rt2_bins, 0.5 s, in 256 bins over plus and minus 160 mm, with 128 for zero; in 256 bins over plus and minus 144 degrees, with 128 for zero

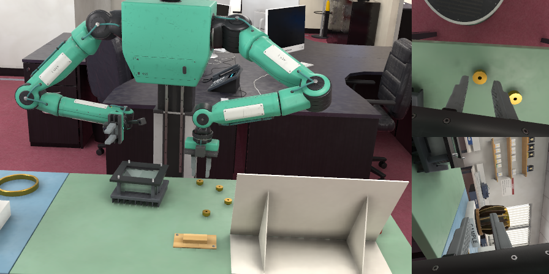R 301 -170 125, 100 0 0, 0 0 100, 30. L 363 174 46, 0 -1 -100, 1 100 -1, 36. Base. Camera 2004 375 805, -93 -11 -35, -13 99 4

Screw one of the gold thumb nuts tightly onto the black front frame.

0 128 128 128 128 128 128 186 128 127 105 128 128 115 254 128 128 128
